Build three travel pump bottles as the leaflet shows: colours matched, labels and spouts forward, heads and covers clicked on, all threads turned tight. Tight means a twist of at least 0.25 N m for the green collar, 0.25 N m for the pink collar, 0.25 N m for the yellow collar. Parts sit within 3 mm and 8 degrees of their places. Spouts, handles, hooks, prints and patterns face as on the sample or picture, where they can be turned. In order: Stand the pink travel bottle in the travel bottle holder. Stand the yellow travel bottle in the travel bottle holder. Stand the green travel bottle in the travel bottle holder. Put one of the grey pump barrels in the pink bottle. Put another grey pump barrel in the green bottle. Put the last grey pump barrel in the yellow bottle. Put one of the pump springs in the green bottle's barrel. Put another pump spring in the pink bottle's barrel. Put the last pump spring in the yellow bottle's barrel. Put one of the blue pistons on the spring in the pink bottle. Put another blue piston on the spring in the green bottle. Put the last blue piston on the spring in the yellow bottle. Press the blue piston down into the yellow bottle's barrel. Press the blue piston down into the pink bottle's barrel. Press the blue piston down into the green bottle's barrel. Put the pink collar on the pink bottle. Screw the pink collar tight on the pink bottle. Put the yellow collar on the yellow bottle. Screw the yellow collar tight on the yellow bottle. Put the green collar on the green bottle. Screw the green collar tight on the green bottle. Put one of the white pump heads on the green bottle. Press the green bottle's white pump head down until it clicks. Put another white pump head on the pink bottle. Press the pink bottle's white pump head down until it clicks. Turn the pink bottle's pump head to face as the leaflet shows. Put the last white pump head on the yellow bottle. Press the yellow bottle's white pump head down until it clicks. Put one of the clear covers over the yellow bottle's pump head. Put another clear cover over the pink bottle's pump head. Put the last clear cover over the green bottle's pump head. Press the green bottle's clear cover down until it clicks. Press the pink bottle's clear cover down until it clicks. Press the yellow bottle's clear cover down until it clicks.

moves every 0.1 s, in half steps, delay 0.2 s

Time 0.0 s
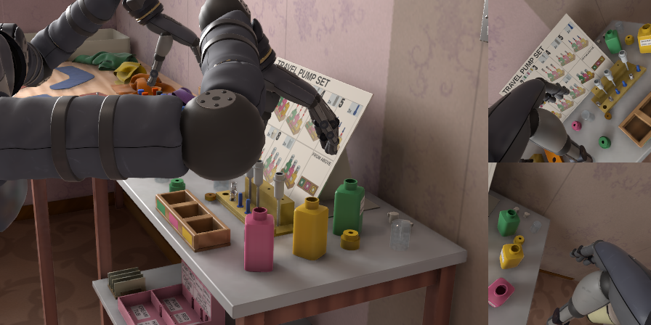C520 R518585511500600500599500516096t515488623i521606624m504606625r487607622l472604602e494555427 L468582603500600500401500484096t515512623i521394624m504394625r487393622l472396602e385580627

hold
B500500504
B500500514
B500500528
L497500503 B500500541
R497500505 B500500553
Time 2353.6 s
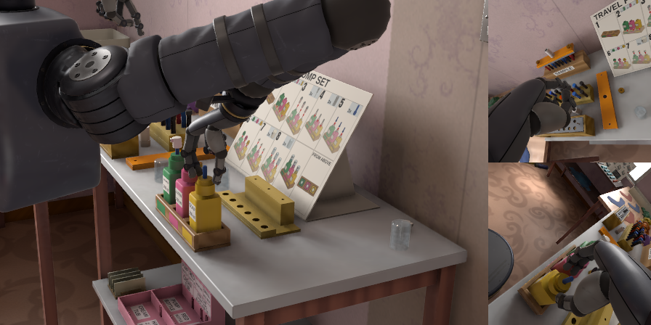C520 R483611552500600500426500568037t515521624i524573625m507573626r490540565l478540557e533529473 L428566643500600500434500425000t533422595i529390622m505459564r490462559l478463555e338551632

R500466500l500499501
R500484500
hold
hold
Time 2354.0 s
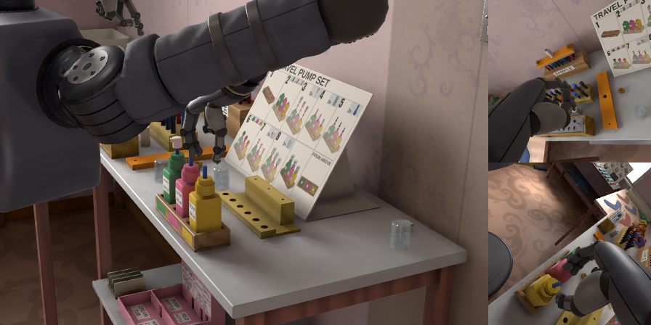C520 R483602552500600500426500568037t515521624i523573625m507573626r490540566l479539560e531526469 L428566643500600500434500425000t533422595i529390622m505459564r490462559l478463555e338551632

R514496513500488500500t500505500i500496500m500495500
R525490527500472500500i500495500
R526492537500454500500t500502500i500499500m500499500
R520498540500440500500t500507499i500497500m500496499r500500499l501500499
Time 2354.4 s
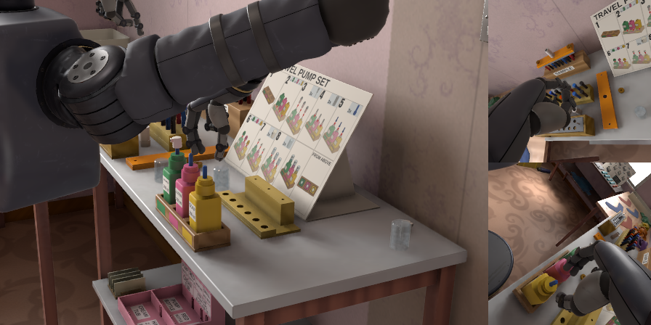C520 R485602553500600500422500563032t515523624i523571625m507570626r490540566l478539560e532527470 L428566643500600500434500425000t533422595i529390622m505459564r490462559l478463555e338551632

R512502540500432500500t500501500i500499500m500499500r499500500l501500500
R505504538500430500500
R502506534500430500500r500500501
R502508534502430500500
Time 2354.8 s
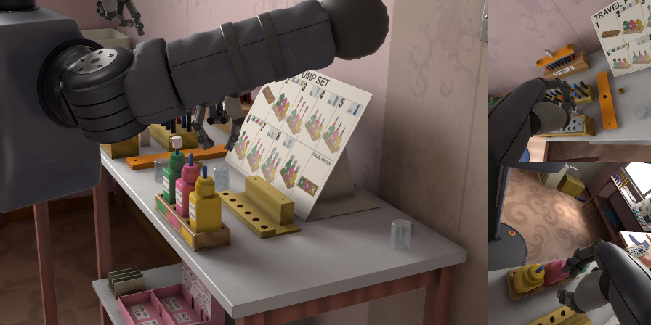C520 R489601562500600500403500523025t515527624i523568625m507567625r490540565l479539559e535534484 L428566643500600500434500425000t533422595i529390622m505459564r490462559l478463555e338551632

R500508533501430498500t500499500
R498510533500432498500
R498510532500432498500
R496510532500430500500
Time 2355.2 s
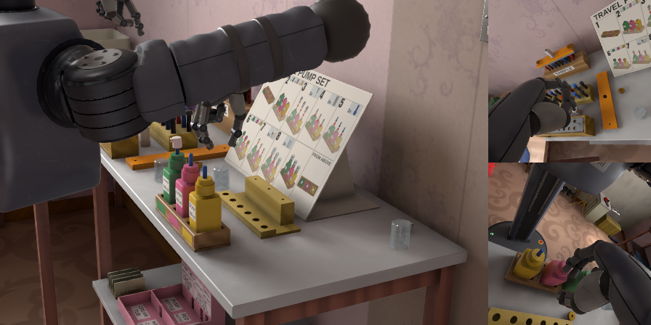C520 R489603569500600500404501471027t515526624i523569625m507568626r490540566l479539560e532539504 L428566643500600500434500425000t533422595i529390622m505459564r490462559l478463555e338551632

R496510532500430498500e457504577
R495512530500432498500
R495510530501432498500
R493512531502432500500
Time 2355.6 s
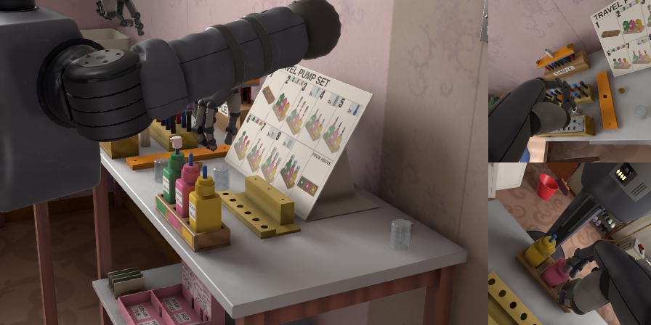C520 R488605576500600500431501427028t515525624i523569625m507568626r490540566l479539560e524542522 L428566643500600500434500425000t533422595i529390622m505459564r490462559l478463555e338551632

R493512531500430498500
R493514529500430498500
R491514529500430498500
R491514529500432500500e468528535
